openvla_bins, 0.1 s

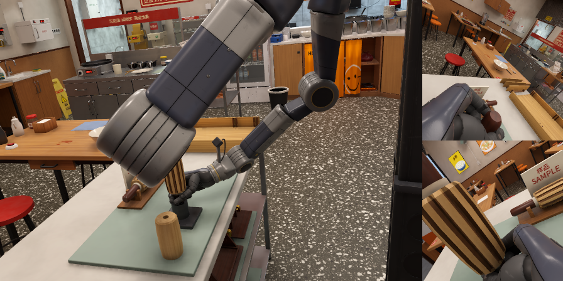R -105 172 989, -45 66 -60, -85 -10 52, 0, tips 18 36 122, 19 50 123, 6 46 61, -10 44 55, -22 42 51. L -114 -16 954, 48 6 87, 87 8 -48, 0, tips 17 -35 123, 17 -48 122, 6 -45 64, -10 -40 60, -21 -40 55. Base. Camera 581, -12 -93 -36

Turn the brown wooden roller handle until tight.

128 128 128 128 128 128 0 128 128 128 128 128 128 128 128 128 128 128 128 128 128 128 129 128 128 131 146 135 0 128 128 128 128 128 128 128 128 128 128 128 127 128 128 128 128 128 128
